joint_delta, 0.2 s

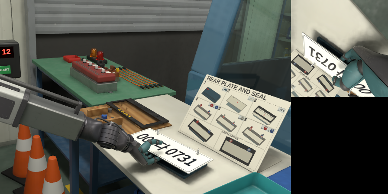R joints 47 68 157 -125 19 -69, 627 -546 869, 90 -43 9, 4 -11 -99, 40, tips 14 25 122, 22 82 124, 4 76 124, -13 75 120, -27 76 107. Torso joints 703. Base. Camera -343 -959 1444, 84 43 -34, 47 -88 8

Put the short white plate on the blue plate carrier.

R500500500501500500503t499496500i500500500m500498500r500499500l500500500 B500500500
